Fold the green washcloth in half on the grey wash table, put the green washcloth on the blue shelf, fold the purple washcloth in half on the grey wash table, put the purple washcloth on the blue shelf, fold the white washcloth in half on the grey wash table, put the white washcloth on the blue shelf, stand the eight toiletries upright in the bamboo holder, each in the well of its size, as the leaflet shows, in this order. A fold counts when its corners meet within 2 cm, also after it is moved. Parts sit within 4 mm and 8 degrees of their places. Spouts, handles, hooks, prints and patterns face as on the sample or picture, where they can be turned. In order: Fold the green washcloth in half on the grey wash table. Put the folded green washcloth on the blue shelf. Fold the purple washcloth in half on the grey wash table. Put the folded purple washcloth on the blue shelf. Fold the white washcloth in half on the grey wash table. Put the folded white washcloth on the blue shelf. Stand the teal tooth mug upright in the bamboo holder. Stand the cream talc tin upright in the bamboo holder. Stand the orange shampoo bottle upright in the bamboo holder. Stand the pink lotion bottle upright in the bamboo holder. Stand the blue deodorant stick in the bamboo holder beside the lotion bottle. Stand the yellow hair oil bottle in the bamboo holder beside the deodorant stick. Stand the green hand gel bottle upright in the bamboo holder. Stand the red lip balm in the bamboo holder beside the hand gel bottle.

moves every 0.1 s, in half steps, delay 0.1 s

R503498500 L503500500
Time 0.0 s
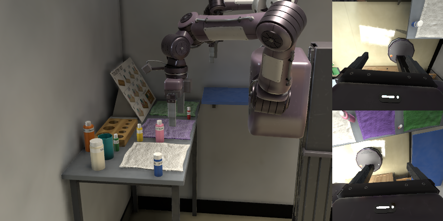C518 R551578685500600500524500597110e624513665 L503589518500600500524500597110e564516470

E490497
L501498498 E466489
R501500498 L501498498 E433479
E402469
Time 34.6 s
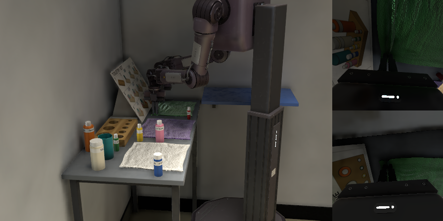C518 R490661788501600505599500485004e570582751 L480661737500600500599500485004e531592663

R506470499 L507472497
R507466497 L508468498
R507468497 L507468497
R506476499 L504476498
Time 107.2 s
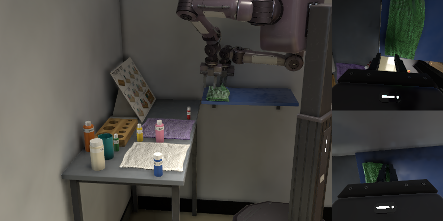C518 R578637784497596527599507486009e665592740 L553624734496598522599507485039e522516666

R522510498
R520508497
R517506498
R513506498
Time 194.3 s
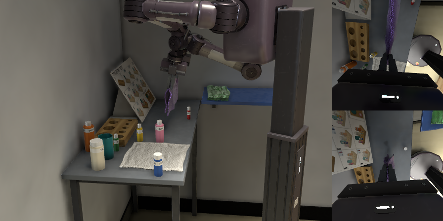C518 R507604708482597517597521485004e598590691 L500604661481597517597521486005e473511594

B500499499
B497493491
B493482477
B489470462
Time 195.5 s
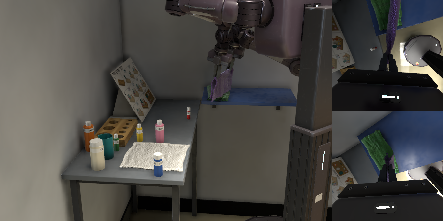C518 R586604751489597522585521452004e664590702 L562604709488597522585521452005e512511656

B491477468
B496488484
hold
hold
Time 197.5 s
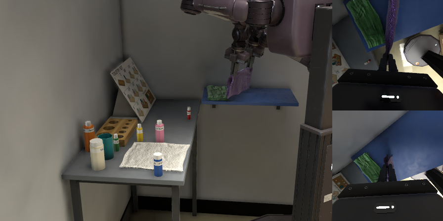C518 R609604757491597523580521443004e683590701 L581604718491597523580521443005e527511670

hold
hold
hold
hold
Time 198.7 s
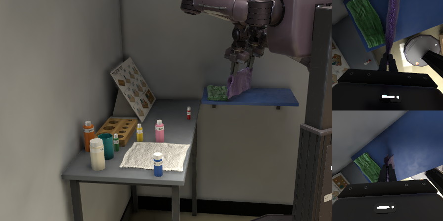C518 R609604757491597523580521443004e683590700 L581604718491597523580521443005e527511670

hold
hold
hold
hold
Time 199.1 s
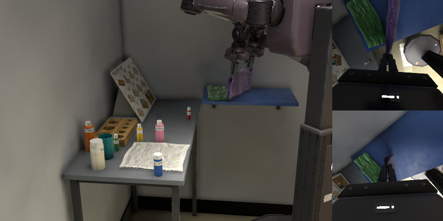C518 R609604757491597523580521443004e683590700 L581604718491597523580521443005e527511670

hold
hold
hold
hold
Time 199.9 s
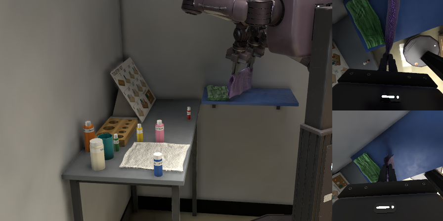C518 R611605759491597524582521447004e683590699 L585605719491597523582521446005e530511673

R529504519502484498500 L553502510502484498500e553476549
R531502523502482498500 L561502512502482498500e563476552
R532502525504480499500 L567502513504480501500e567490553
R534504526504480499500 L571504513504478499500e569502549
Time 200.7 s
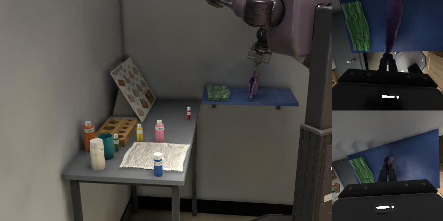C518 R624607770485596524594521472004e682592692 L611606725485596524594521472005e556506692

R525502520504482499500 L551502508502484498500
R520500515504486499500 L543500507502486498500
R515500510502490498500 L530500505502490498500
R509500506 L520500501502494498500
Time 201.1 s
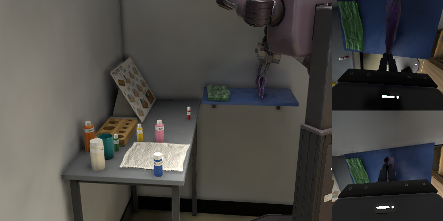C518 R630608774483596524596521483004e680593689 L622607727483596523596521483005e569509697

R502498500500496500500 L508500499502496500500
hold
hold
hold
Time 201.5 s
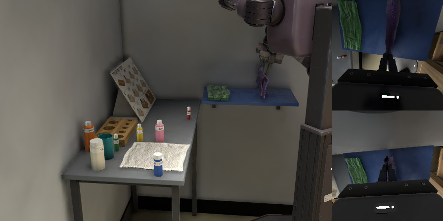C518 R631608775483596523597521486004e678593689 L624607728483596524597521486005e572510698

hold
hold
R499498496 L499498496
hold
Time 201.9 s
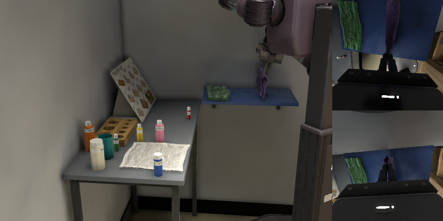C518 R631608775483596523597521486004e678593689 L624607727483596524597521486005e572510698

hold
L498498498
hold
hold
hold
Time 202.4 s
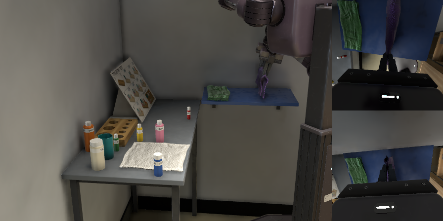C518 R631608775483596523597521486004e679593689 L624607727483596524597521486005e572510698

hold
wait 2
R498502498 L498504498
R496508497 L496508497
R492514499 L492514497
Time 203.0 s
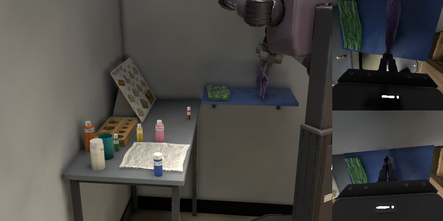C518 R630609775483596523597521486004e679593689 L623608728483596524597521486005e571510698

R490516498 L490518498
R488518498 L486518498
R484518499500500498500 L484518499498500498500
R480518499501500496500 L480518501499500494500
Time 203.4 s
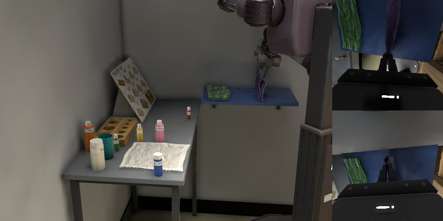C518 R628613775483596523597520485004e679593689 L621613728483596523597521486005e569512697

R478518501501500494500 L478518501499500494500
R473520502499500494500 L474520500499500494500
R473522502499500494500 L474522500499500494500
R474524500499498494500 L474524500501500494500e467508489
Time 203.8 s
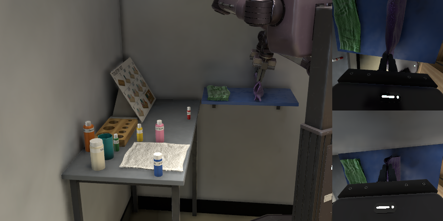C518 R623617776487597523598516485004e679592692 L616617729487597522598516485004e564514696

R474524500499498494500 L473526502501500492500e467510489
R471526502501500494500 L471528502499500492500e467512489
R471528502501500494500 L469528501499500494500
R471528502499500494500 L469528501499500494500
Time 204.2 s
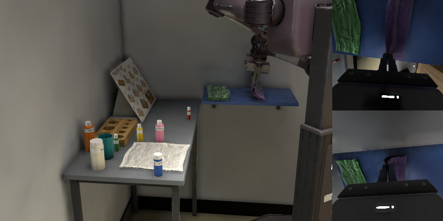C518 R616624777493597522598511486004e678591697 L609624730493597522598511485004e555517693

R471526502499500494500 L471528502499500494500
R471524502499500494500 L471526502499500494500
R474524500499500494500 L473524502501500494500
R473524502 L473524502501500494500
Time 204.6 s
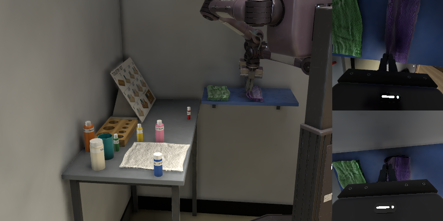C518 R611630778497598521599506485004e675589701 L604629730497598521599506485004e551520691

R473524502501500496500 L473524502499500496500
R471524502501500494500 L473524502499500496500
R473522502 L473524502501500496500
R478520501499500496500 L476522500501500496500e485508490
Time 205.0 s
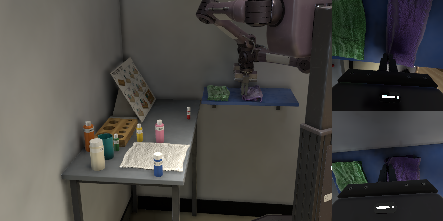C518 R604636779501598521599503485004e670586705 L597636731501598521599503485004e545523687

R480516499 L480518501499500496500e489506492
R486512500500498498500 L486512500e493506495
R492508499 L492506499500500498500e493504495
L496502499e496502497
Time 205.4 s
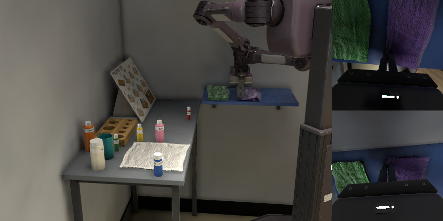C518 R600639779503598521599500486004e667585706 L594639732503598520599500485004e543524686

hold
L500500498
hold
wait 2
L502500498
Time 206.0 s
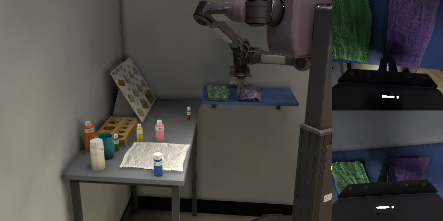C518 R600639779502598521599501486004e666585707 L593639732503598521599500485004e542524685

hold
L502500498
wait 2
R506492499 L506492499
R511482498 L511482498
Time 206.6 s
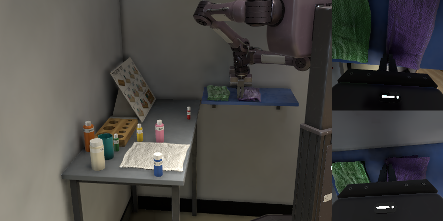C518 R600639779502598521599501486004e666585707 L593639732503598521599500485004e543524685

R519468497 L519468497
R527458496 L527458496
R533450495 L531452495
R533448495 L535448495e515472510
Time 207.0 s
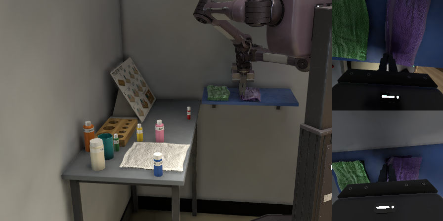C518 R604633779502598521599501486004e670586706 L597633732503598521599500485004e543521686

R533450495 L533450495e517470511
R533452497 L533452495
R533452497498502498500 L533450495
R533448497 L533448497
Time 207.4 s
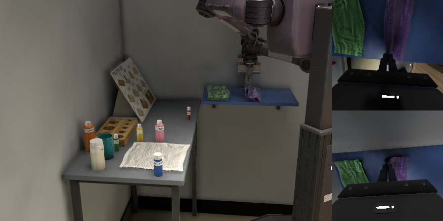C518 R612621778502598521599501486004e675587706 L605621731503598521599500485004e547514688

R535448495500500498500 L535450495500500498500
R537454494 L537454496
R539466494501500496500 L539464494498500498500
R541478494 L542480492498500498500e524488512
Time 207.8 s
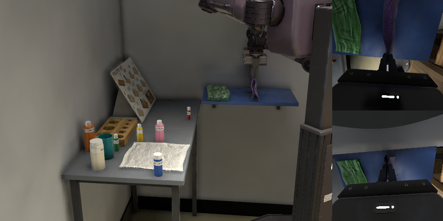C518 R619612778503598521599500485004e678587706 L612612731504598521599500485004e549511689

R543492495499500496500 L543492495500500498500
R548500491 L548500491501500496500
R550504490501500496500 L552506490499500496500
R548506489501500496500 L550506490499500496500
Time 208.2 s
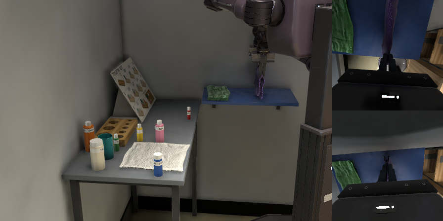C518 R628609777505598520599498485004e684589704 L622609729506598520599497485004e555510692

R540504492499500496500 L538504490
R527502494 L525502494
R511502494 L511500496500500498500
R501498496500500498500
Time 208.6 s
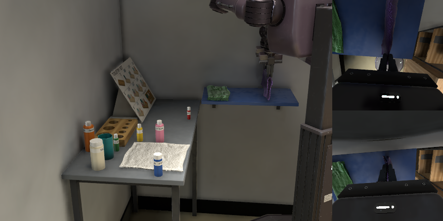C518 R638611776507598520599496485004e689590701 L631611728507598519599496485004e561513695

hold
hold
hold
hold
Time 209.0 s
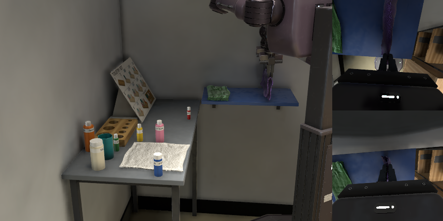C518 R637611776508598520599495485004e689590701 L631611728508598519599495485004e561513695

hold
hold
hold
hold
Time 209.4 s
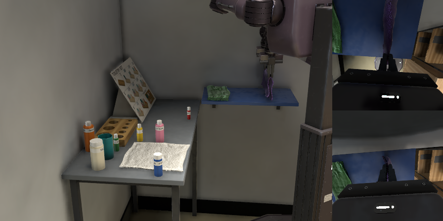C518 R638611776508598520599495485004e689590701 L631611728508598519599495485004e561513695

hold
hold
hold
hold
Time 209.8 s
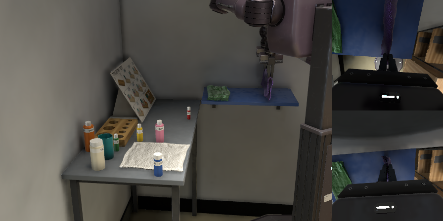C518 R638611776508598520599495485004e689590701 L631611728508598519599495485004e561513695

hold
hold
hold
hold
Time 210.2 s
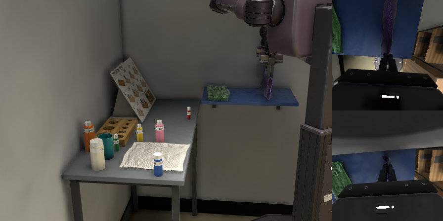C518 R638611776508598520599495485004e689590701 L631611728508598519599495485004e561513695

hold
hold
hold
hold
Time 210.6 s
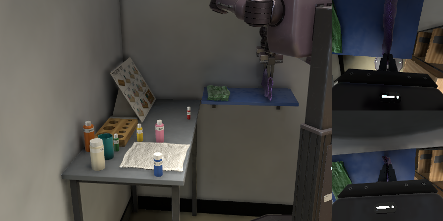C518 R638611776508598520599495485004e689590701 L631611728508598519599495485004e561513695

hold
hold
R492496499 L492498499
R482494499 L482494501502500502500
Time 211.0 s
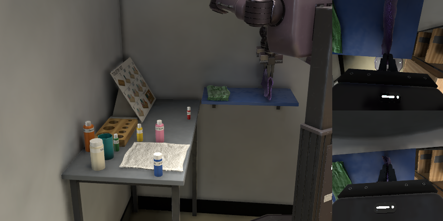C518 R638611776508598520599495485004e689590701 L631611728508598519599495485004e561513695

R467492501502500502500 L465490503
R455488503501500504500 L453488503502498502500
R444486505501500504500 L445488503501500504500e472482485
R440486507501500504500 L440488507501500506500e470478483
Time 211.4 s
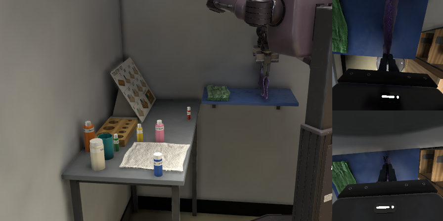C518 R631609776506598520599497485004e685589704 L624609729506598520599497486004e556511693

R440488507501500506500 L440488507
R442488505501500506500 L442488505499500504500
R447492504501500504500 L447492504501500506500
R451496504501500504500 L451496504501500506500
